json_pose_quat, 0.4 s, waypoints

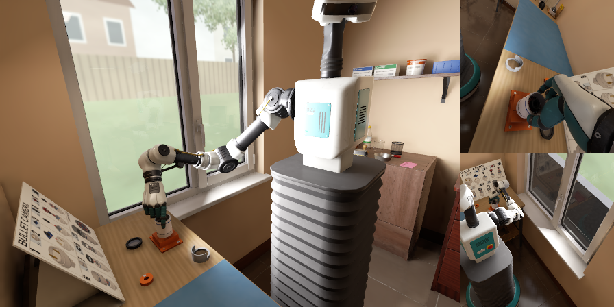R 474 -349 87, 1 0 -100, 40 92 0, 32, tips 14 14 124, 15 77 125, 6 45 63, -10 43 56, -22 42 50. Base. Camera 742 326 520, -64 -72 -28, -74 68 -5
{"arm": {"position": [0.474, -0.349, 0.087], "rotation": [0.003, 0.204, 0.979, -0.001], "gripper": 0.032, "thumb": [0.014, 0.014, 0.124], "index": [0.015, 0.077, 0.125], "middle": [0.006, 0.045, 0.063], "ring": [-0.010, 0.043, 0.056], "little": [-0.022, 0.042, 0.050]}, "base": [0.000, 0.000, 0.000]}

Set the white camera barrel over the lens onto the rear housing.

{"arm": {"position": [0.474, -0.349, 0.086], "rotation": [0.002, 0.547, 0.837, -0.001], "gripper": 0.017, "thumb": [0.016, 0.033, 0.121], "index": [0.017, 0.059, 0.122]}}
